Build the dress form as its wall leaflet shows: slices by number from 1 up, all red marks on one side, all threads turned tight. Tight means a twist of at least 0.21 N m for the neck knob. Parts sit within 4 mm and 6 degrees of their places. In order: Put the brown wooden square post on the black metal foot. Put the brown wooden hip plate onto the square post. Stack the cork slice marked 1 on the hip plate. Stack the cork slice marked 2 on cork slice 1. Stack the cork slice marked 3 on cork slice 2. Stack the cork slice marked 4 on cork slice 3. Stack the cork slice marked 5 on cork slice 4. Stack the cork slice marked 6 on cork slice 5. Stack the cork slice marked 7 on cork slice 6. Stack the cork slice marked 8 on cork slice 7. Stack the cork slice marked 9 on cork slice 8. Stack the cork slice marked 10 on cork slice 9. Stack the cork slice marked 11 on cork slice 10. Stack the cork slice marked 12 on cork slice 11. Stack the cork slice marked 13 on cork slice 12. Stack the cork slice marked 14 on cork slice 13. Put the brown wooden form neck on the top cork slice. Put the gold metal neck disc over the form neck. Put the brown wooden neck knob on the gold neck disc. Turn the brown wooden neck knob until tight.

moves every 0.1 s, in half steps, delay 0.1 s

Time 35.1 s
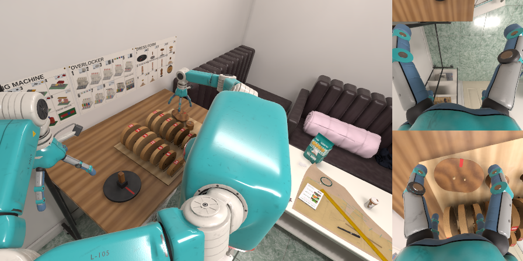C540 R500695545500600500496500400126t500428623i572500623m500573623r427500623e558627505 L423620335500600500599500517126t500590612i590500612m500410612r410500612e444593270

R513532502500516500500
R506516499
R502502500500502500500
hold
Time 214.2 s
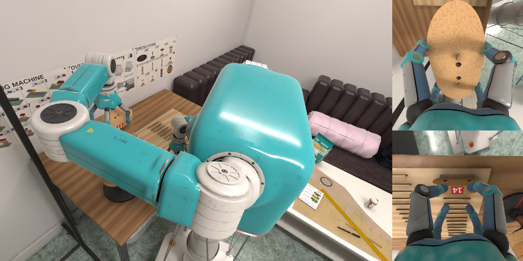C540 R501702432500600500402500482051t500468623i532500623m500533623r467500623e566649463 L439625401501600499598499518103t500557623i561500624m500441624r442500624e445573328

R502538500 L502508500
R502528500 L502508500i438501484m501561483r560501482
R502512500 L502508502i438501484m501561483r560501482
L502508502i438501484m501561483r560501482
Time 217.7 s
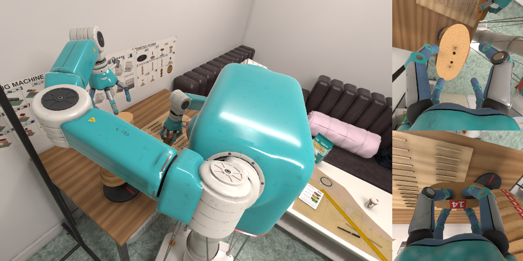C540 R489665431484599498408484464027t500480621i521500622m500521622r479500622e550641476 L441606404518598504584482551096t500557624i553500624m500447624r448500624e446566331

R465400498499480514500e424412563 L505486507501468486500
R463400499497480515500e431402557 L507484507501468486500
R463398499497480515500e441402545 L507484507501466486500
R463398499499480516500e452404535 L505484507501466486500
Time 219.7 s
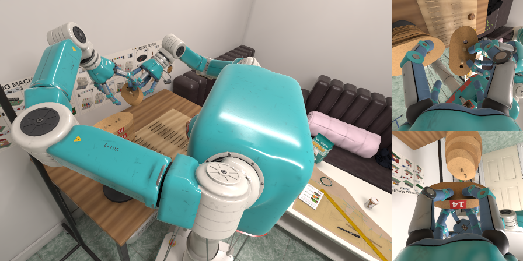C540 R456602424441564450506442419027t500480621i521500622m500521622r479500622e528606497 L446595412541582541490460591109t500561623i561500624m500439623r439500623e443570322

R492502491499480516500
R495500495498490511500
hold
R504496499500500500500t500528480i457501460m501459464r542501464
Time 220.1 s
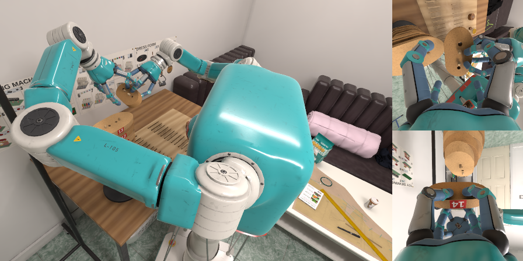C540 R454603422442557442521442421027t500480621i521500622m500521622r479500622e530610496 L446595412541582541490460591109t500561623i561500624m500439623r439500623e443570322

R504496499
L504498501
L510512508500504502500
L515526516500506502500
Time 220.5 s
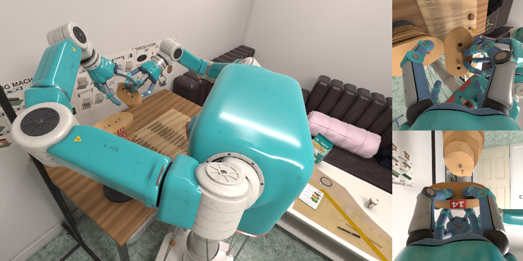C540 R455603422442557442521442421027t500480621i521500622m500521622r479500622e530609496 L446595412541582541490459591109t500561623i561500624m500439623r439500623e443570322

L518532519
L517532517502502500500
L517528513
L514520510
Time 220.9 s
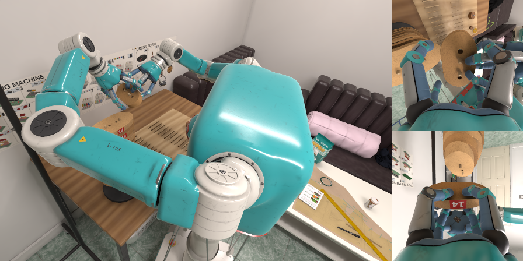C540 R455603422442557442521442421028t500480621i521500622m500521622r480500622e530609496 L450603416542582540494459591109t500561623i561500624m500439623r439500623e444574325

L509508504
hold
hold
L504500499t500494500i497500500m500503500r504500500
Li496500500m500504500r505500500
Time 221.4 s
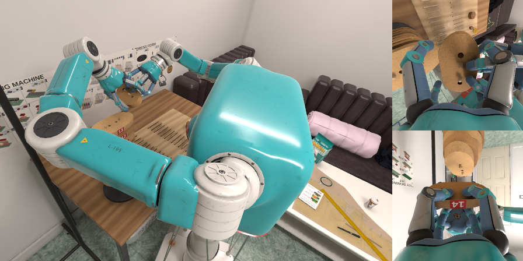C540 R455603422442557442521442421028t500480621i521500622m500521622r480500622e530610496 L451605417541582540494459591109t500561623i561500624m500439623r439500623e444576326

L504500501498500500500m500504500
Li496500500m500504500r505500500
Lt500498500i496500500m500504500r505500500
Lt500498500i496500500m500504500r505500500
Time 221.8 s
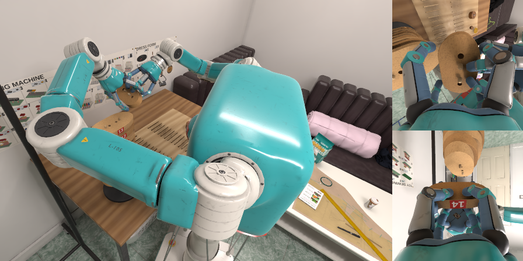C540 R455603422442557442521442421028t500480621i521500622m500521622r480500622e530610496 L451605418541582540493459591101t500556623i557500624m500442623r443500623e444576326

Lt500497500i496500500m500504500r505500500
Lt500496500i496500500m500504500r501500500
Lt500496500i496500500m500505500r499500500
Lt500496500i496500500m500505500r499500500
Lt500495500i496500500m500505500
Rt500522486i463501473m501466475r535501475 Li495500500m500505500
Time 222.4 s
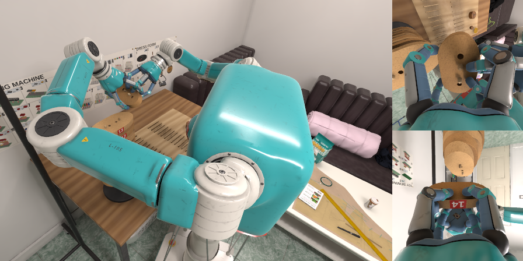C540 R455603422442557442521442421028t500480621i521500622m500521622r480500622e530610496 L451605418542582539493460591091t500554623i550500623m500450623r447500623e444576326

Rt500508496i485500493m500486494r514500494 Lt500500501m500499500
R502496502t500499500i501500500m500501500r499500500 Lt500492500i490500499m500510499r511500500
R505494503500500500500t500498500i502500500m500502500r498500500 Lt500475497i469500492m500533492r535500494
R507490507t500498500i503500500m500503500r497500500 Lt500461490i451500479m500550479r553500482
R520482521t500497500i503500500m500504500r496500500 Lt500458487i447500473m500553474r557500476
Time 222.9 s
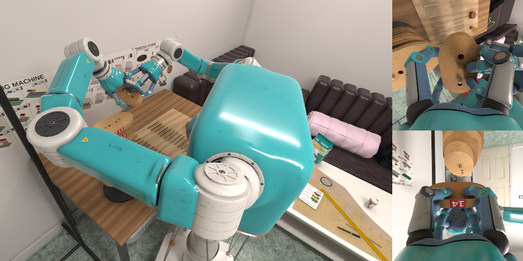C540 R455603422442557442521442421033t500477622i523500623m500523622r478500622e530609496 L451605418542582539493460591083t500551623i545500623m500454623r449500623e444576327

R533480537502500498500t500487501i514500500m500514501r484500501 Li448500474
R544506553507498495500t500476501i523500500m500525500r473500500 L502496498
R548536560511498492500t500481501i520500500m500520500r478500500 L502496498502502500500t500460488i448500475
R548556562512498490500t500490500i512500500m500512500r488500500 L499498496501508504500
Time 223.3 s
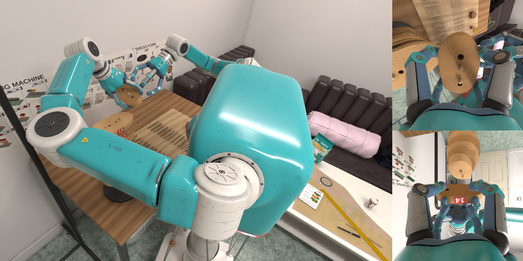C540 R462603431444561444520445419068t500459623i539500623m500540623r460500623e538606500 L451605417542582539494459591081t500549622i545500623m500455623r450500623e444576326

R544566563514496487500m500504500r497500500e579504512 L495498493499516508500
R542570563514496487500e574504505 L492498489498524513500
R544570561514496487500 L492498487499530514500
R544570563516496489500 L494500487499532516500
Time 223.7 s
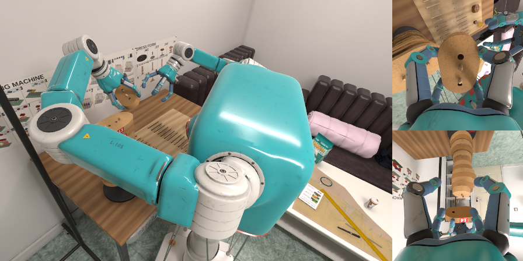C540 R471616444451570449518450415080t500454623i547500623m500547623r453500623e556606503 L450606416541584534506460591081t500549622i545500623m500455623r450500623e445574328

R545568565516498489500 L494500487499532516500
R545564567516498487500 L491498485499532516500
R543562569518496487500 L491500485499532516500
R543562569518496487500 L492500487499532516500
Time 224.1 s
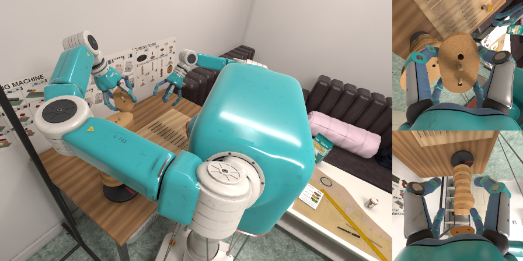C540 R482634460460581457516460410080t500454623i547500623m500547623r453500623e570604504 L447606412537590523537464586081t500549622i545500623m500455623r450500623e446572331

R546562571518498487500 L492498487499532516500
R546560571518498487500 L492500487497532517500
R546560571517496485500 L494500487499532516500
R546560571517496485500 L492498487499532516500
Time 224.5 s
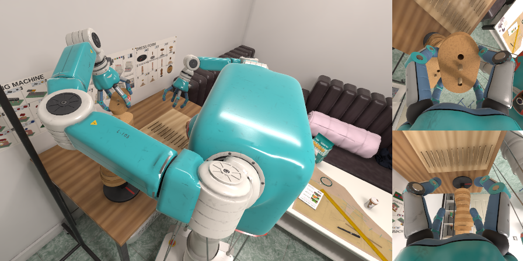C540 R491646475469589467515470406080t500454623i547500623m500547623r453500623e579600503 L445607410531594514558470576081t500549622i545500623m500455623r450500623e447569333

R546560571518496487500 L491500485499532516500
R545560569516496487500 L493500485499532516500
R545560569518496487500 L492498487499532516500
R546560571518498487500 L492498487499532516500
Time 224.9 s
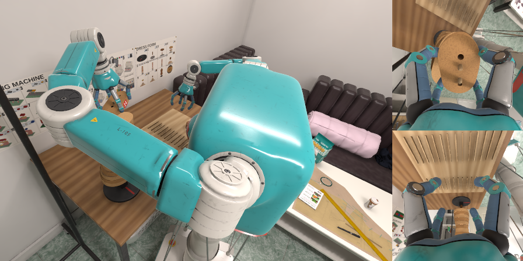C540 R502662493481596478515481403080t500454623i547500623m500547623r453500623e583598503 L443608406520598506580480556081t500549622i545500623m500455623r450500623e447567332

R546560571518498487500 L493500485499532516500
R545560569518496487500 L493502485499532516500
R543560567518496487500 L492504487499530516500
R540566564516496487500 L492514487499528514500
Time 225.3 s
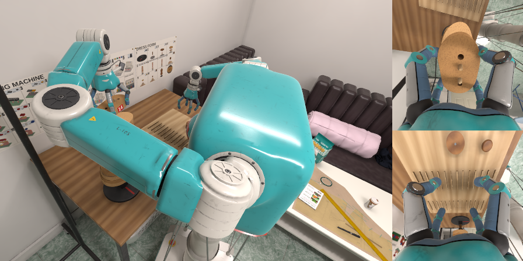C540 R512676509492599491517492402080t500454623i547500623m500547623r453500623e584599502 L440609403508600502593492535081t500549622i545500623m500455623r450500623e446565331

R537574556514496487500 L494526489498524513500
R528580540511498492500 L497536492499516508500
R514580522508500497500 L499538494i448499475m501553474r555499476
R508572509 L502524498500502500500i448499475m501553474r555499476
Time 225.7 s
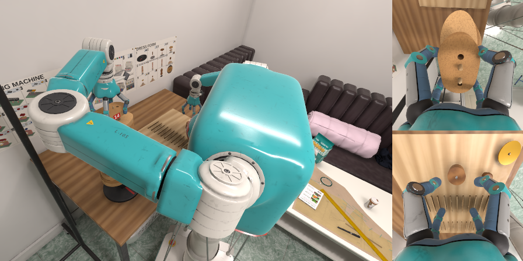C540 R519693520500600499518499402080t500454623i547500623m500547623r453500623e581606500 L439615401500600500598500520081t500549622i545500623m500455623r450500623e445567329

R502556502 L502506500i448499475m501552475r555499476
R500530500 L502498500i448499475m501552475r555499476
Li448499475m502553474r555499476
R502498498 Li448499475m502553474r555499476
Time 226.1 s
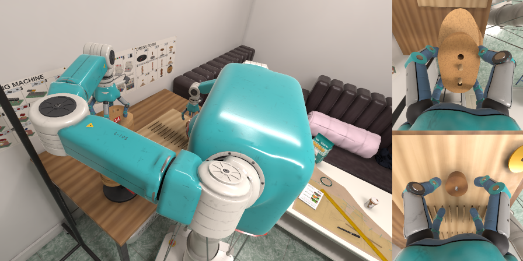C540 R519704521500600500518500402080t500454623i547500623m500547623r453500623e578615498 L438618401500600500598500519081t500549622i545500623m500455623r450500623e445569328

Li448499475m502553474r555499476
Li448499475m502552475r555499476
Li448499475m502552475r555499476
R500508502 L504502499500500502500i448499475m502553474r555499476
R499530504 L504508501501498504500i448499475m502553474r555499476
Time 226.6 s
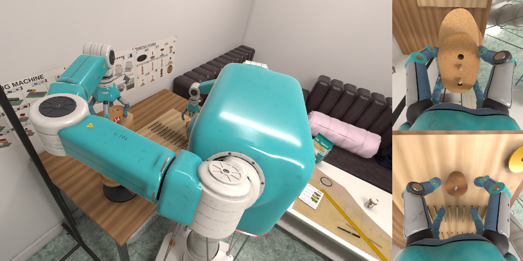C540 R519704521500600501518501402080t500454623i547500623m500547623r453500623e578615497 L438618401500600500598500520081t500549622i545500623m500455623r450500623e445569328

R499546504 L504512501501498504500i448499475m502553474r555498476
R498550502500498500500 L504512501i448499475m502552475r555498476
R500546502 L502510500i448498475m502552475r555498476
R500536500 L502508498i448498475m502553474r555498476
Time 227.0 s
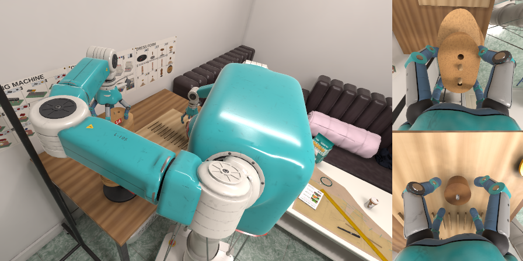C540 R519713522500600500518500402080t500454623i547500623m500547623r453500623e574621495 L439620401498600501598502520081t500549622i545500623m500455623r450500623e445570328

R502522500 L500508498i448498475m502553474r555498476
R502508500 L500508500i448498475m502553474r555498476
L500508500i448498475m502552475r554498476
L500506500i448498475m502552475r554498476
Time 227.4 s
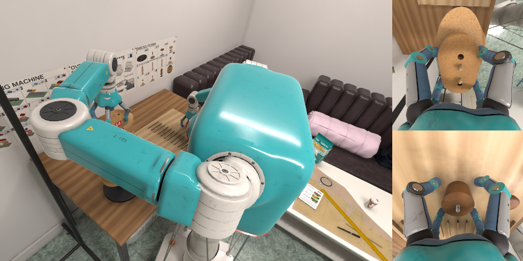C540 R519719522500600500519500402080t500454623i547500623m500547623r453500623e571624493 L439623401498600501598502520081t500549622i545500623m500455623r450500623e445572328

L502504500i448498475m502553474r554498476
L504502499i448498475m502552474r554498476
R500498500 Li448498475m502552475r554498476
Li448498475m502552475r554498476
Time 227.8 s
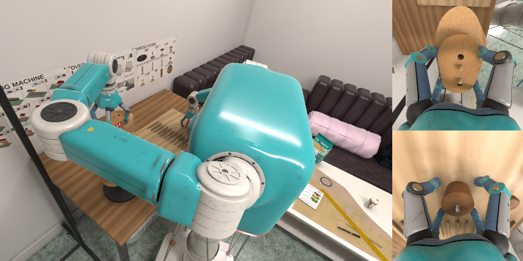C540 R519719522500600500519500402080t500454623i547500623m500547623r453500623e571624493 L439624401498600501598502520081t500549622i545500623m500455623r450500623e445572328

Li448498475m502552475r554498476
Li448498475m502552475r554498476
Li448498475m503552475r554498477
Rt500505500i495500500m500495500r505500500 Lt500479497i470499493m502530493r531499494
L502500498t500499500i500500501m500500501r500500501
Rt500505500i495500500m500495500r505500500 L502498498t500501500i501500500m500499500r499500500
Rt500505500i495500500m500495500r505500500 L502496500t500502500i502500500m500498500r498500500
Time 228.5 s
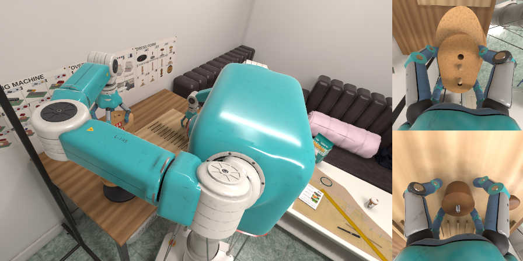C540 R519719522500600500518500402073t500457623i544500623m500544623r456500623e571624493 L439624401498600501598502520084t500550622i546500623m500454623r449500623e445572328

Rt500505500i495500500m500495500r505500500 L502494500t500503500i502500500m500498500r498500500
Rt500505500i495500500m500495500r505500500 L502492500t500507500i509500500m500491500r493500500
Rt500505500i495500500m500495500r505500500 Lt500511501i515500500m500486500r489500500
Rt500505500i495500500m500495500r505500500 Lt500506501i511500500m500490500r493500500
